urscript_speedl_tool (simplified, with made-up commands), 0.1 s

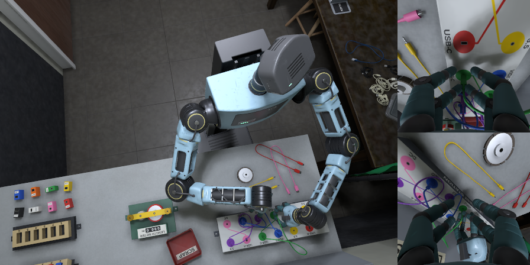R 265 1044 -42, 22 97 -13, 51 0 86, 31, tips 19 -23 131, 19 23 131, -19 24 131, -19 -24 131. L 370 1134 -97, -25 97 -6, 18 -1 -98, 23, tips 19 19 131, 19 -20 131, -19 -9 130, -19 8 130. Base. Camera 1209, 0 97 25, 100 0 0

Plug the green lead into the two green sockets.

right: speedl(in_tool([0.000, 0.000, 0.000, 0.00, 0.00, 0.00]), a=5)
right: rq_move(184)
right: set_thumb([0.000, 0.000, 0.000])
right: set_index([0.000, 0.000, 0.000])
right: set_middle([0.000, 0.000, 0.000])
right: set_ring([0.000, 0.000, 0.000])
left: speedl(in_tool([0.000, 0.000, 0.000, 0.00, 0.00, 0.00]), a=5)
left: rq_move(203)
left: set_thumb([0.000, 0.000, 0.000])
left: set_index([0.000, 0.000, 0.000])
left: set_middle([0.000, 0.023, -0.011])
left: set_ring([0.000, -0.019, -0.007])
set_base([0.000, 0.000, 0.00])
